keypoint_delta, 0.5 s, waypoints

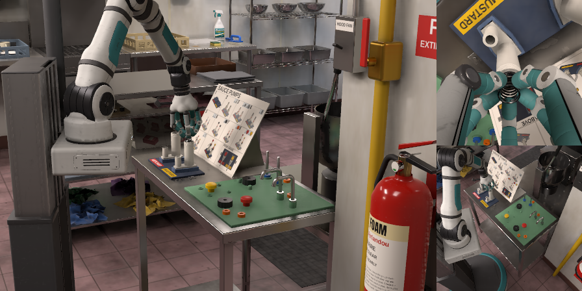R -111 607 2217, 11 99 4, 89 -12 43, 19, tips 0 -18 146, 17 -5 146, 11 14 146, -10 14 146, -18 -5 146. Base. Camera 756, 0 28 96, 100 0 0

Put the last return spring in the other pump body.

R518512508486496495460506482t500510495i488505493m492489493r507487492l513506492 B500500500
